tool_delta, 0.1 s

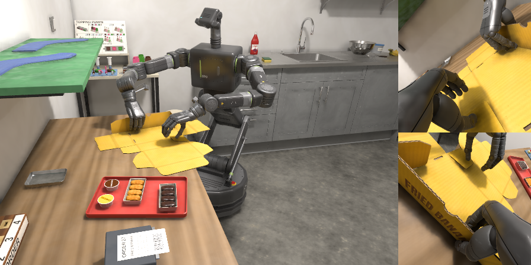R -284 580 1299, -10 99 11, 63 15 -76, 0, tips 15 30 124, 21 44 123, 4 45 123, -12 47 122, -28 49 109. L -113 558 1186, -35 93 -13, 87 37 33, 45, tips 15 -18 124, 21 -78 125, 4 -78 125, -12 -78 122, -28 -80 110. Base. Camera 595, 1 42 91, 100 -2 0

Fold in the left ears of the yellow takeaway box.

R500498517502500500500t502517495i500497498m500500500l500500500 L500500501500500500502t499502500i500500500m500500500r500499500l500500500 B500500500
